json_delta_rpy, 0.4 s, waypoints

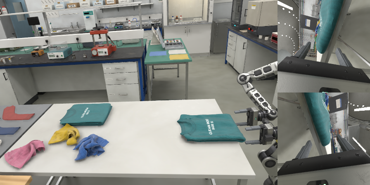R 397 -97 814, 99 1 -11, 11 0 99, 84. L 395 86 814, 99 1 -11, -11 0 -99, 84. Base. Camera 850 1068 1571, 13 -90 -42, -99 -10 -8

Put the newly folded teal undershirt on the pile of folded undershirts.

{"right": {"position": {"x": 43.7, "y": 0.4, "z": -3.8}, "rotation": {"roll": 0.0, "pitch": -0.6, "yaw": 0.0}}, "left": {"position": {"x": 44.0, "y": 0.7, "z": -4.2}, "rotation": {"roll": 0.1, "pitch": -1.3, "yaw": 0.0}}}
